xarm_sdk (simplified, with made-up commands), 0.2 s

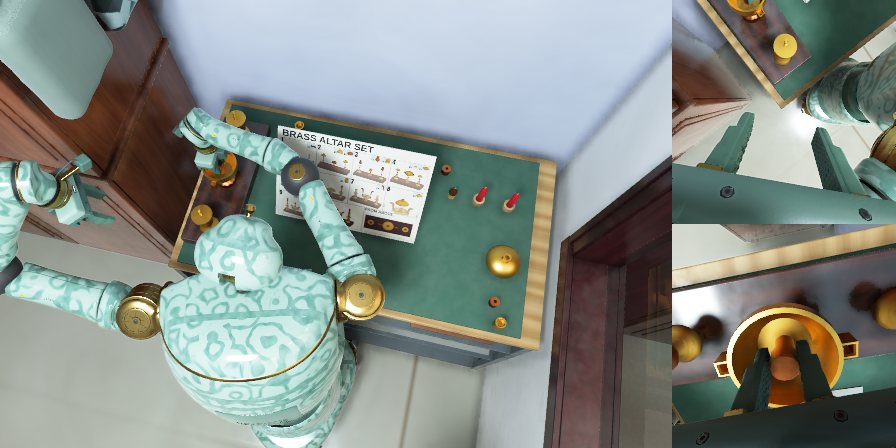R 569 126 143, 0 0 -100, 97 -24 0, 26. L 343 313 409, 13 -29 -95, -92 -39 0, 58. Base. Camera -115 -197 1444, 35 0 -94, -6 -100 -2
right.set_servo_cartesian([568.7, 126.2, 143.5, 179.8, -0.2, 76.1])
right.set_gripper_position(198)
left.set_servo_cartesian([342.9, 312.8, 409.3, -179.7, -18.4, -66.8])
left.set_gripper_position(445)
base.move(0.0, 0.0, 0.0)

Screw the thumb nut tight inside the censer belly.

right.set_servo_cartesian([567.0, 123.0, 143.8, 180.1, -0.1, 49.4])
right.set_gripper_position(153)
left.set_servo_cartesian([342.0, 311.8, 409.9, -179.7, -18.4, -66.9])
base.move(0.0, 0.1, 0.0)
